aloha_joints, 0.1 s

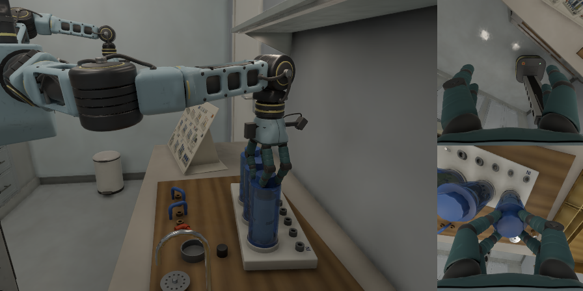R joints 39 87 -34 80 87 -95 103, 403 -581 213, 0 0 -100, -37 -93 0, 24, tips 18 -20 131, 19 20 131, -19 19 131, -19 -19 131. L joints -23 130 27 103 -55 81 -63, 447 319 325, 0 0 -100, 0 -100 0, 112, tips 19 66 131, 19 -66 131, -19 -66 131, -19 66 131. Torso joints 750. Base. Camera -50 -930 470, 63 71 -32, 74 -67 0
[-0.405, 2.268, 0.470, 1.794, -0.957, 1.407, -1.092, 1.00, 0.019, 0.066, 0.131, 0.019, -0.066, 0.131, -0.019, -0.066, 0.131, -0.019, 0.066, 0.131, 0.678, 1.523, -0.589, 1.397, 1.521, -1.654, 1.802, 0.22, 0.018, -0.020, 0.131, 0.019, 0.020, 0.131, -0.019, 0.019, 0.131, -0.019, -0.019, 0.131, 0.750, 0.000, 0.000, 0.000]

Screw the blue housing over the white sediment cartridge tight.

[-0.407, 2.269, 0.470, 1.792, -0.956, 1.407, -1.093, 1.00, 0.019, 0.066, 0.131, 0.019, -0.066, 0.131, -0.019, -0.066, 0.131, -0.019, 0.066, 0.131, 0.673, 1.517, -0.579, 1.399, 1.509, -1.658, 2.504, 0.08, 0.018, -0.008, 0.126, 0.019, 0.002, 0.124, -0.019, 0.001, 0.123, -0.019, -0.002, 0.124, 0.750, 0.000, 0.000, 0.000]
